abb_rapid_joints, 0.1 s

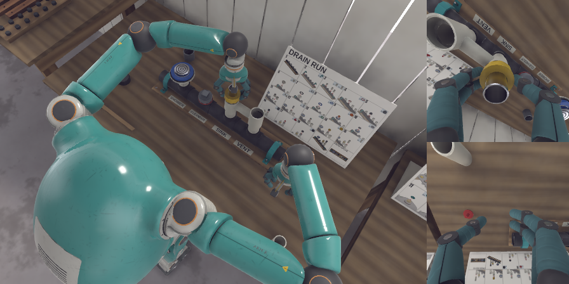R joints 132 115 -98 133 103 -85 -48, 363 -359 164, 1 1 -100, -4 100 1, 40, tips 0 -29 145, 12 28 147, -12 28 147. L joints 127 34 -70 78 -81 98 -161, 525 -41 217, 1 -2 -100, -58 82 -2, 46, tips 0 32 145, 12 -32 146, -12 -31 146. Torso joints 354. Base. Camera -20 -382 1101, 36 28 -89, 62 -78 1
T_ROB_R: MoveAbsJ [132.3,115.1,-98.1,133.1,103.5,-84.6,-48.5], vmax, fine, tool0;
T_ROB_R: g_MoveTo 39.7;
T_ROB_R: Set_thumb [0.0,-28.6,145.4];
T_ROB_R: Set_index [11.5,28.1,146.6];
T_ROB_R: Set_middle [-11.5,28.2,146.9];
T_ROB_L: MoveAbsJ [127.1,33.5,-70.4,77.8,-81.3,97.9,-161.4], vmax, fine, tool0;
T_ROB_L: g_MoveTo 46.5;
T_ROB_L: Set_thumb [0.0,31.9,145.0];
T_ROB_L: Set_index [11.5,-32.0,146.3];
T_ROB_L: Set_middle [-11.5,-31.3,146.1];
Set_torso [353.8];
Set_base [0.0,0.0,0.0];

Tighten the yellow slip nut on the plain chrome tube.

T_ROB_R: g_MoveTo 39.9;
T_ROB_R: Set_thumb [0.0,-28.8,145.3];
T_ROB_R: Set_index [11.5,27.9,146.5];
T_ROB_R: Set_middle [-11.5,28.6,146.9];
T_ROB_L: MoveAbsJ [127.0,33.7,-70.4,78.1,-81.3,97.9,-161.3], vmax, fine, tool0;
T_ROB_L: g_MoveTo 33.1;
T_ROB_L: Set_thumb [0.0,28.9,144.5];
T_ROB_L: Set_index [11.5,-29.5,145.8];
T_ROB_L: Set_middle [-11.5,-28.8,145.6];
